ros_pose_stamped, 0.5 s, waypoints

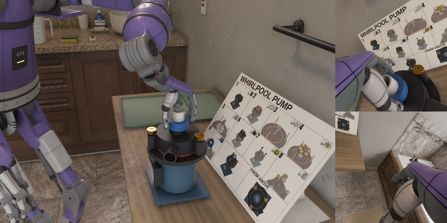R 391 -344 221, 0 0 -100, 100 0 0, 96, tips 15 -12 123, 21 106 124, 4 106 125, -13 107 122. L 543 61 218, 1 -1 -100, -45 -89 0, 62, tips 15 -8 124, 24 -85 126, 7 -85 125, -10 -41 66. Base. Camera 828 -572 596, -40 80 -45, 89 45 1
right_pose: {position: {x: 0.3914, y: -0.3445, z: 0.2214}, orientation: {x: -0.707, y: -0.707, z: 0.001, w: 0.000}}
right_gripper: {position: 0.0960}
right_thumb: {thumb_x: 0.0150, thumb_y: -0.0120, thumb_z: 0.1231}
right_index: {index_x: 0.0211, index_y: 0.1056, index_z: 0.1242}
right_middle: {middle_x: 0.0040, middle_y: 0.1063, middle_z: 0.1253}
right_ring: {ring_x: -0.0125, ring_y: 0.1067, ring_z: 0.1216}
left_pose: {position: {x: 0.5427, y: 0.0613, z: 0.2185}, orientation: {x: 0.973, y: -0.231, z: 0.004, w: 0.002}}
left_gripper: {position: 0.0623}
left_thumb: {thumb_x: 0.0153, thumb_y: -0.0080, thumb_z: 0.1243}
left_index: {index_x: 0.0242, index_y: -0.0854, index_z: 0.1259}
left_middle: {middle_x: 0.0066, middle_y: -0.0852, middle_z: 0.1253}
left_ring: {ring_x: -0.0102, ring_y: -0.0407, ring_z: 0.0657}
base: {forward: 0.0000, left: 0.0000, turn_left: 0.000}

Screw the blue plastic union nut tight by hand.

right_pose: {position: {x: 0.3914, y: -0.3445, z: 0.2217}, orientation: {x: -0.707, y: -0.707, z: 0.000, w: 0.000}}
left_pose: {position: {x: 0.5413, y: 0.0606, z: 0.2181}, orientation: {x: 0.999, y: 0.045, z: 0.000, w: -0.002}}
left_gripper: {position: 0.0519}
left_thumb: {thumb_x: 0.0153, thumb_y: -0.0130, thumb_z: 0.1243}
left_index: {index_x: 0.0236, index_y: -0.0816, index_z: 0.1253}
left_middle: {middle_x: 0.0066, middle_y: -0.0802, middle_z: 0.1253}
left_ring: {ring_x: -0.0103, ring_y: -0.0408, ring_z: 0.0652}
base: {forward: 0.0000, left: 0.0001, turn_left: 0.000}
